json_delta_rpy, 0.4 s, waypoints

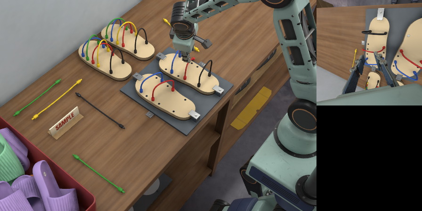R 511 -100 141, 12 -37 -92, -33 86 -39, 36. Base. Camera -46 761 1191, 38 -46 -80, -77 -63 0

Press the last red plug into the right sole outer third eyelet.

{"arm": {"position": {"x": 11.9, "y": -33.4, "z": -6.3}, "rotation": {"roll": 2.9, "pitch": 14.5, "yaw": 40.7}}, "base": {"forward": -0.1, "left": 0.0, "turn_left": 0.0}}
